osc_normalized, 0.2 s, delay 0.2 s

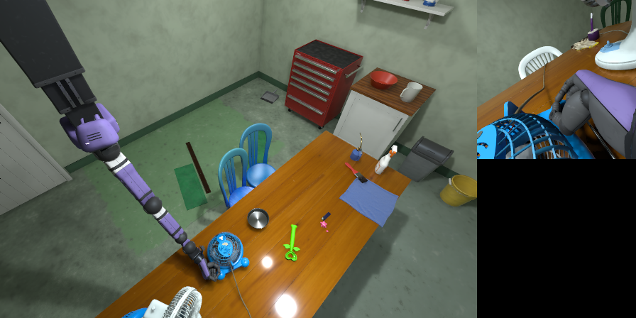R 640 117 823, 63 64 -44, 71 -71 -1, 0, tips 17 40 104, 20 53 102, 6 34 78, -8 29 71, -17 31 63. Base. Camera 967 -40 2238, -48 44 -76, 68 73 0

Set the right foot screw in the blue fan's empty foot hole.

[0.001, 0.002, -0.015, 0.000, 0.000, 0.000, 0.99, 0.000, 0.000, 0.000, 0.000, 0.000, 0.000, 0.000, 0.000, 0.000, 0.000, 0.000, 0.000, 0.000, 0.000, 0.000, 0.000, 0.000, 0.000]
